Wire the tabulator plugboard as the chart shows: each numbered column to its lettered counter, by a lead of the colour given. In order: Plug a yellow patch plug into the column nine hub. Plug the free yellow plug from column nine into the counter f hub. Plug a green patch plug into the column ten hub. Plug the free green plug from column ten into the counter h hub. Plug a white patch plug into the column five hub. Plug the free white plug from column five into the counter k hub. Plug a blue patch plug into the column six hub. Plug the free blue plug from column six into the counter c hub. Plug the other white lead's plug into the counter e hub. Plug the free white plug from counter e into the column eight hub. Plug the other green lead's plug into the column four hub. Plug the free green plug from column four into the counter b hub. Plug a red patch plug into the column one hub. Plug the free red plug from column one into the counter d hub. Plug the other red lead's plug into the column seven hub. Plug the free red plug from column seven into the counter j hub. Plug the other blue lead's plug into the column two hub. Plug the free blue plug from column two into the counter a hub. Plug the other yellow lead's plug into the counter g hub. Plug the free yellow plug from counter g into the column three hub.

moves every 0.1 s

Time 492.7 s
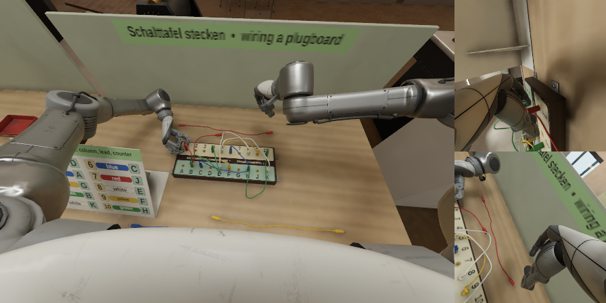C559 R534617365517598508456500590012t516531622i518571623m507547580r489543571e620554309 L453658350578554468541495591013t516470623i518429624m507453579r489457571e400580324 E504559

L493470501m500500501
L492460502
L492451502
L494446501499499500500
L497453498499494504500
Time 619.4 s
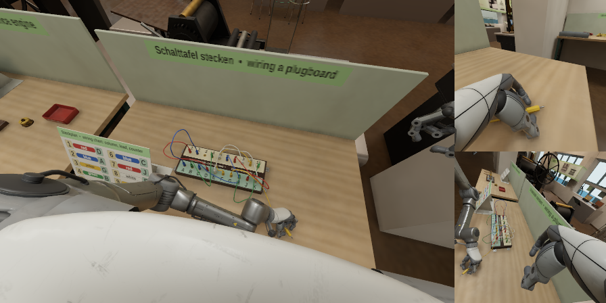C559 R618585305485598488438500579012t516530622i518571624m507547580r489544571e647514209 L563700269530582451414500449012t516470622i518429624m507453580r489457571e443634292 E513559

Lt500499500i500502500
Lt501496500i501505500
L499500499500501500500
Lt501496500i501505500
Lt500496500i500505500
Lt501496500i500505500
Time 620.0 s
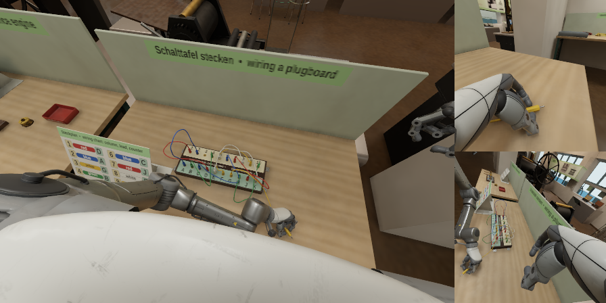C559 R618585305485598488438500579012t516530622i518571624m507547580r489544571e647514209 L563700269529582450414500449004t517464622i519436624m507453580r489457571e443634293 E513559

Lt500496500i500505500
Lt500499500i500502499
Lt500494498i501507496m500500498r500500498
Lt501488495i502511493m500500496r500500497
Lt501491497i502508496r500500497
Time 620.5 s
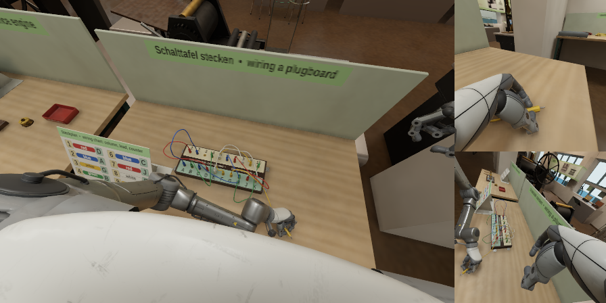C559 R618585305485598488438500579012t516530622i518571624m507547580r489544571e647514209 L563700269529582450414500449000t518462622i519439623m507453578r489457569e443634293 E513559

Lt500495498i501504498m500500497r500500497
Lt500496499m500500497r500500497
Lt500496499m500500497r500500497
Lm500500497r500499497
L499498500t500495498m500500497r500499497
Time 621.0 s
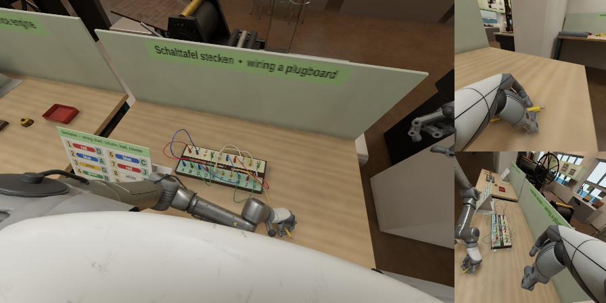C559 R618585305485598488438500579012t516530622i518571624m507547580r489544571e647514209 L563700269529582450414500449001t518463622i519439623m507453573r489456564e443634292 E513559

L498491500
L497482501t500495498m500500497r500499498
L495472503501501500500
L493464506502503501500t500494498i500506498m500499498r500499498
L491455509507511503500t501493498i501507497r500499499
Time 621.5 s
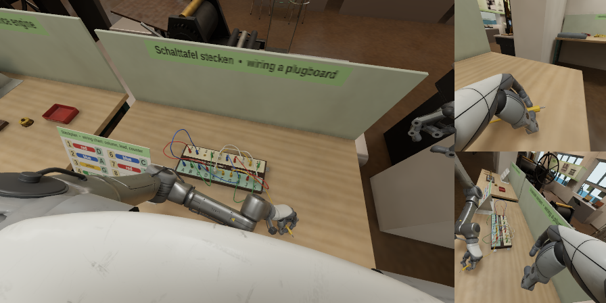C559 R618585305485598488438500579012t516530622i518571624m507547580r489544571e647514209 L562689270528583451413500451001t518462622i519438623m507453569r489455561e440630300 E513559

L489449512512519505500t501491497i502508496m500499499
L487448513514524506500t501490497i502509496e526431579
L483449514516526506500t501489496i502511495e530420574
L479454518517527504500t501488496i502512494
L474461521517527502500t501488496
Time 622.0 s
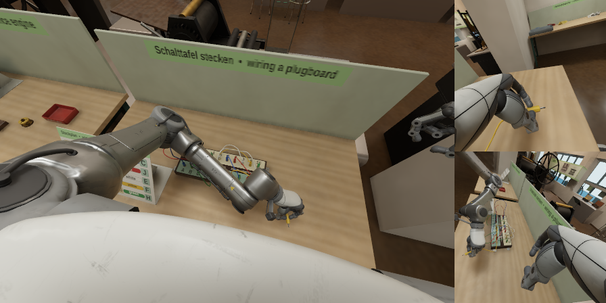C559 R618585305484598487438500579012t516530622i518571624m507547580r489544571e646514209 L553664278505595469401501489000t518462622i520439623m507452568r489454561e450597334 E513559

L469467525517527501500t501487495
L465473529517526499500t501487495
L461479534516526498500
L457484537516526496500e480435517
L455489539515524495500
